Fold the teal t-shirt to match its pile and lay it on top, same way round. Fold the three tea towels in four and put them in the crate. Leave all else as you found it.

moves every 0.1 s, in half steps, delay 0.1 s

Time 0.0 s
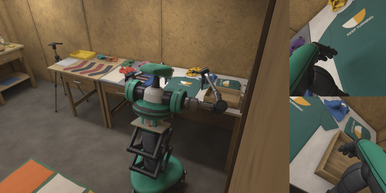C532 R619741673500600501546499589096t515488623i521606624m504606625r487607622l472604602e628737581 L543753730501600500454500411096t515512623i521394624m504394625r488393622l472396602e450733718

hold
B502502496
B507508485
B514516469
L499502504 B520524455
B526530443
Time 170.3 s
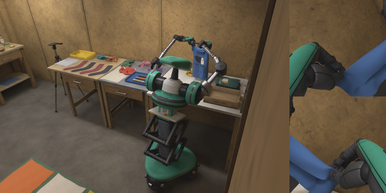C532 R641689768526585546551447568000t516538624i522553627m505552626r487547622l472549609e645692654 L617688800551585514422553467000t516456623i523446627m504449626r488453622l472451610e517715754

R559502474499510499500 L565500489503508500500 B491501522
R558502476500510500500 L561502490501508499500 B491501522
R555500479500510500500 L557502491500508500500 B492501521
R551500480499508499500 L552500493501506501500 B492501519
R545498480499508499500e511500480 L547498493503506500500 B493501517
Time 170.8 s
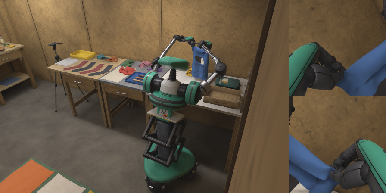C532 R641689768526585546551447568000t516538624i522553627m505552626r487547622l472549609e645694654 L617688800551585514422553466000t516456623i523446627m504449626r488453622l472451610e519710745

R544502481e511500480 L544500493501506499500 B494501516
R537500483500506500500 L540500494 B495500514
R532502487499506501500 L534502497501504501500 B495500512
R531500489500506500500 L527502499501504501500 B496500510
R524498487 L520500497 B497501508
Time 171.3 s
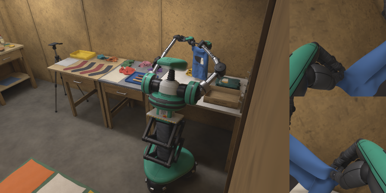C532 R641689768526585546551447568000t516538624i522553627m505552626r487547622l472549609e644694654 L617688800551585514422553467000t516456623i523446627m504449626r488453622l472451610e522705736

R517500491499502499500 L513500501 B498501506
R513502496 L508502503 B498500504
hold
R508502497500502500500 L500502503501502501500
hold
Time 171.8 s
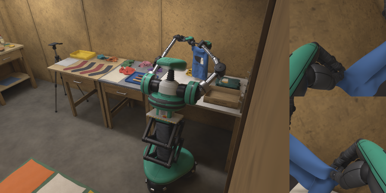C532 R641689768526585546551447568000t516538624i522553627m505552626r487547622l472549609e644695654 L617688800551585515422553466000t516456623i523446627m504449626r488453622l472451610e524702733

hold
L496502504
hold
hold
R500498500500500500500 L500498500500500500500
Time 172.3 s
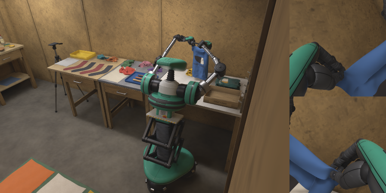C532 R641689768526585546551447568000t516538624i522553627m505552626r487547622l472549609e644695654 L617688800551585515422553467000t516456623i523446627m504449626r488453622l472451610e525702732

hold
L499500499
hold
R501502499 L499502501
hold
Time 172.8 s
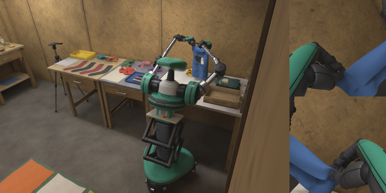C532 R641689768526584547551447568000t516538624i522553626m505552626r487547622l472549609e644695654 L617688799551585514422553467000t516456623i522446627m504448626r488453622l472451610e525702732

hold
hold
hold
hold
hold
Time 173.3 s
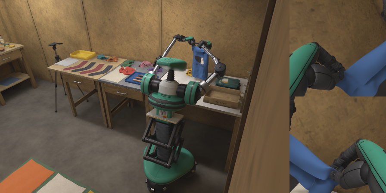C532 R641689768526584547551447568000t516538624i522553626m505552626r487547622l472549609e644695654 L617688799552584514422553467000t516456623i522446627m504448626r488453622l472451610e525702732

hold
hold
R497514497 L494514497
R490528496499500501500 L489528492500500503500
R480546492494498503500 L482550487497502506500
R473552487493498504500 L476556479496502507500
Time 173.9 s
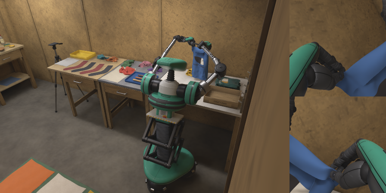C532 R640692767526585546551447568000t516538624i522553626m505552626r487547622l472549609e645696654 L616691798551585515422552467000t516456623i522446627m504448626r488453622l472451610e519709738

R466554480493498507500 L470560473494502509500
R462552473492500509500e511508486 L465556468494502511500
R459550468490498510500 L462554468493502513500
R459548468490498510500 L459552468492502511500
R460550469490500510500 L459554468492502511500
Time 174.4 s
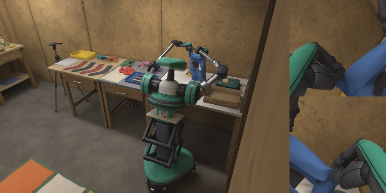C532 R631706761519589541553456572000t516537624i522553626m505552626r487547622l472549609e649699651 L608705791544589510418545465000t515456623i522447627m504448626r488453622l472451610e505722745

R459548470492500509500 L460554469493502510500
R459548470493500507500 L460552469493502510500
R460548469492498506500e506506494 L460552469493502510500e449526506
R460548469490498507500e504502493 L459550468493502510500
R460548469492500509500 L459552468493502510500
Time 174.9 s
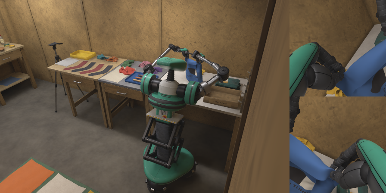C532 R620719753513593535555464575000t516537624i522553626m505552626r487547622l472549609e650701649 L597718783537593505414536464000t515456623i522447627m504448626r488453622l472451610e492730746

R459548470493500507500 L459550468496502510500
R459550470493500507500 L460552469496502510500
R460550469493500507500i497479491 L460550469494502509500
R459550468493500507500 L460550469494502509500
R459548468492498506500 L459550468494500509500
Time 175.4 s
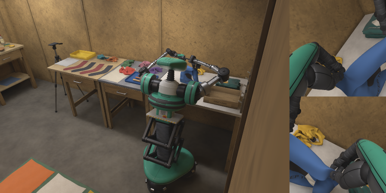C532 R610732745507595529558472577000t516537624i522552626m505552626r487547622l472549609e651704650 L587732775530595501411528463000t515455623i522447627m504448626r488453622l472451610e480737745

R459548470492498506500t503532485i496479491m500489495e499504507 L459550468493500510500
R459548470493500507500 L459550470493502510500
R459548470493500507500t503533485 L459548470494502509500
R460552469492500509500 L460550469494500509500
R462550470492500509500m502489494 L462548470494500511500
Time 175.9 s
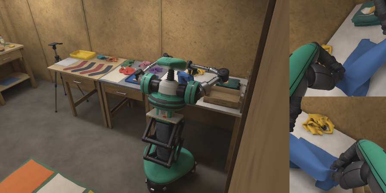C532 R599745737502597523558480579000t516536625i522551626m503551626r487547622l472549609e651707652 L576744767523597496410520462000t515455623i522447627m504448626r488453622l472451610e468741742

R460550469492500509500 L462550470494500511500
R459550470493500507500e494508517 L460550469494502509500
R459550470493500507500 L460550469494502509500e456506482
R460550472492498506500 L459550470493500510500
R462548470492498506500 L462546470493500510500
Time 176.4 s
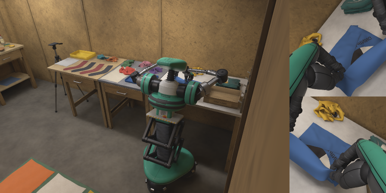C532 R589758729495598517559489580000t516536625i522551626m505551626r487547622l472549609e650710657 L566758759515598492408511462000t515455623i522447627m504448626r488453622l472451610e458743737

R462550468492500509500 L460550469493500510500
R459548468493500510500 L460548469494500509500
R457548469492500509500 L459548468494500511500
R457546469492500509500 L459546468494502511500
R457544469492500509500 L456544468493502510500
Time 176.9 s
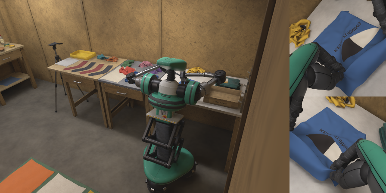C532 R579771721488599510559499580000t516536625i522551626m505551626r487547622l472549609e647715663 L556770751507599486408501461000t515455623i522447627m504448626r488453622l472451610e448743731

R457544466490500510500e487518524 L456544468493500510500
R457542466490500510500e483516526 L456542468493500513500
R465534473492500509500 L465534473494500511500
R474524480494500506500 L474524480496500507500
R486512489 L486512489
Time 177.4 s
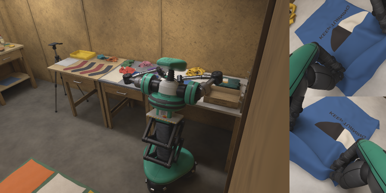C532 R568781713481598503559509580000t516536625i522551626m505551626r487547622l472549609e644720668 L545780743498598481408491462000t515455623i522447627m504448626r488453622l472451610e441741726

R494504494499500501500 L494504494499500501500
hold
hold
R499500499l500501501 L499500501t504476488r500499500
R499500496t501521492i498493497m499499498r499508501l497508502 L494500500t502488494i498512495m500501497r499491501l499494501
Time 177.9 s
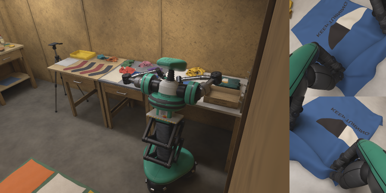C532 R567782712480598502559511580000t516536625i522551626m505551626r487547622l472549609e644720669 L544782742498598480408490462000t515455623i522447626m504448626r488453622l472451610e440741725

R496500493t499496499i499513501m499514500r498524502l497519502 L493500499t501513501i499491500m500483501r498476503l497478502
R497500492t499479500i500524501m499524500r499533501l500531500 L493500499t500529502i499475499m500471501r499470501l499470500
R496500493t499473500i500527498m500522499r500522499 L493500499t501534502i499475499m500475500r500479499
R497500494i500520498r502509498 L494500497t500524501i499483499m500486498r502491498l502488498
R497502494t500491499i500509498m500509499r501505498l502506499 L494500497t500510500i500492499r501494498l502493499
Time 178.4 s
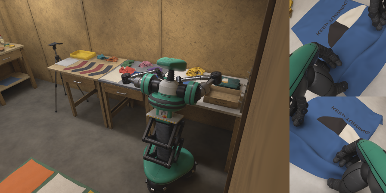C532 R566782711480598502559510580047t515515624i521578625m504575625r487577622l471580610e643720669 L542782742497598480408490462049t515485624i521422626m504420626r487424622l471421610e439739724

R497502494t500498500i500502500 L493502499t500502500
R497502494 L493502499t500499500i500498500
R497498494 L494498500
R499482496500496497500 L496480499500504500500
R499460499501492496500m500501501 L499460499503508500500
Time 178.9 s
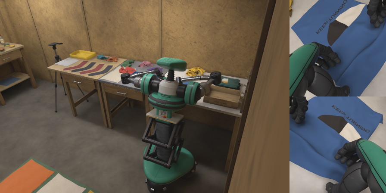C532 R566781709480598502559510580052t515513624i521580625m504580625r487581621l473583610e643720670 L541781742497598480408490463052t515487624i521420625m504420625r487420621l473417610e437738723

R499442499501488493500 L500444497506514497500
R500436500501486493500e501460487 L501438499507518496500
R501442501500482492500m500499500 L500448500507520496500
R507452504501480493500 L500460500506522497500
R516462507501480493500 L501470499506524497500
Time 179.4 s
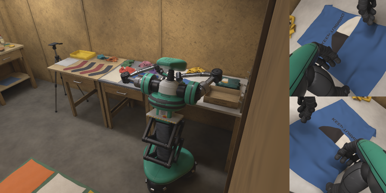C532 R566768710487599501548506588052t515513624i521580625m504580626r487581621l473583610e644712666 L541768742497599487403494477052t515487624i521420625m504420625r487420621l473417610e438736724

R524464510503480494500 L503472497506524497500
R531466514503478494500 L501476499506524497500
R537468517503476494500 L501476499506526497500
R545470520501476493500 L501478499506526497500
R554472522501476493500 L503480500506526497500
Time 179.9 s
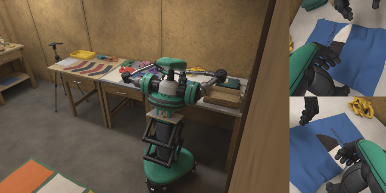C532 R575759713492600500530502595052t515513624i521580625m504580626r487581621l473583610e651712656 L541762742498600493400498499052t515487624i521420625m504420625r487420621l473417610e441737726

R561474527503476494500e530504439 L503482500504528499500
R567476530503476494500e530510439 L503484500503528497500
R575478532501474496500e525516441 L501486499503530497500e516500513
R579482534501472496500e521520445 L501488499503530497500
R586482538501472496500 L503488500504530499500
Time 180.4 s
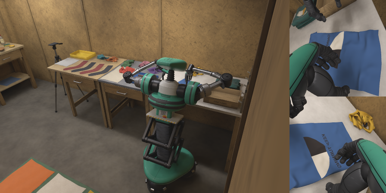C532 R592754721497600500508500600052t515513624i521580625m504580626r487581621l473583610e657715641 L542758742499600497403499524052t515487624i521420625m504420625r487420621l473417610e444738729

R591488539501472496500 L504492499504532499500
R598492544501470496500 L504494499504534499500
R601494544503470497500 L504496501501532499500
R588496537501474499500 L503498500501526499500
R564496527501480499500 L501498499500520500500
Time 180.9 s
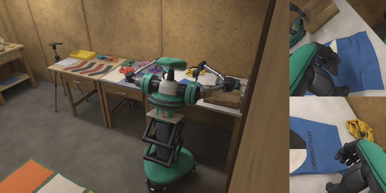C532 R616752732499600500483500599052t515513624i521580625m504580626r487581621l473583610e660720634 L543757742500600500413500549052t515487624i521420625m504420625r487420621l473417610e450740733

R534498514 L501498499500512500500
R511498506501496499500
hold
R499500499
hold
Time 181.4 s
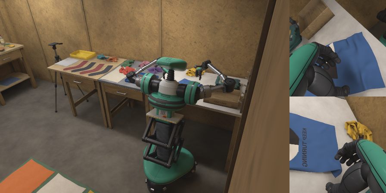C532 R620751734500600500478500597052t515513624i521580625m504580626r487581621l473583610e660721635 L543756742500600500416500554052t515487624i521420625m504420625r487420621l473417610e452741734

hold
R497502520500492500500t500502500i500499500m500499500r500497500l500497500 L506500486500504500500t500499500i500501500m500501500r500504500l500504500
R494504542500484500500t500508500i500496500m500497500 L513500470500508500500t500491500i500504500m500502500
R492510568500474500500t500502500i500498500r500498500l500500499e485500564 L524504453500512500500t500497500i500502500r500502500l500500499
R492516582503466500500t500506500i500497500r500499500l500499500e478504576 L528508443500514497500t500495500i500503500r500501500l500501500
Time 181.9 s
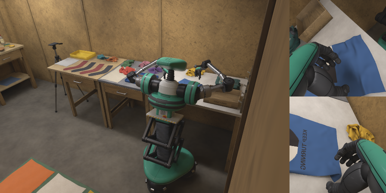C532 R619752741500600500468500595045t515517624i521578625m504578626r487579621l473580609e658721642 L546757737500600500418500558045t515481624i521422626m504421625r487423621l472420609e454742735

R490522586503466500500t500499500i500499500 L531514441499516499500t501485497i500509498m500505499l500501500
R492524582503468500500l500499500 L528516443499516499500t500499500i500501500m500500501
R492530574503470500500 L524520448499514499500t499504500i500499500m500502500
R493534566503472500500 L521524453500512497500
R494538557503478500500 L520528460499510499500m500501500
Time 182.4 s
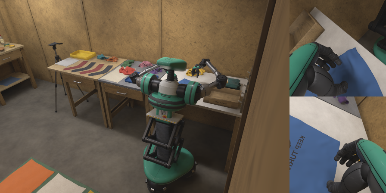C532 R617759761499600501442499582045t515517624i521577625m504577626r487578621l473580609e649725662 L553762723501600500426501568042t515481624i521424625m504424625r487423621l472421609e460746738

R494542548503480500500 L518532465499510499500
R494544540503484500500 L514534472499508499500
R497544531501488499500 L510536476499506499500e501510499
R499546521500492500500 L506536483500504500500
R499548513e487516513 L504540490
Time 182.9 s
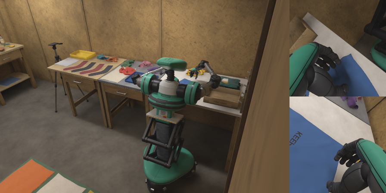C532 R616771771499600501432499573045t515517624i521577625m504577626r487578621l472580609e641731672 L556771716501600499431502572044t515482624i521424625m504424625r487423621l472421609e462749738

R499554504500498500500 L503548494
R499556501 L500554497
R500554500 L499552499
R500540500 L500542500
R501522499 L500524500
